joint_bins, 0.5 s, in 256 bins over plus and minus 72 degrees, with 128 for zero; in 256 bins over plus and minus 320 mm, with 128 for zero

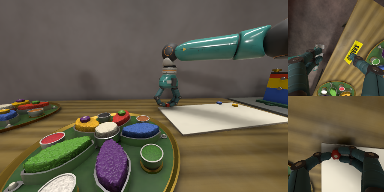R joints 90 62 -59 87 -97 90 -49, 572 -243 18, 0 1 -100, 7 -100 -1, 15, tips 0 -19 129, 12 13 131, -12 14 131. L joints 105 131 -76 130 -70 85 33, 304 442 153, 0 1 -100, 99 17 0, 70, tips 0 44 145, 12 -43 146, -12 -43 147. Torso joints 393. Base. Camera 187 -25 169, 94 -26 -23, -26 -96 0

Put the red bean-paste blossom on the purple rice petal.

132 129 131 159 133 137 159 26 128 128 128 128 128 128 128 128 128 128 128 128 128 128 128 128 141 128 128 128 128 128 128 128 128 128 128 128 128 128
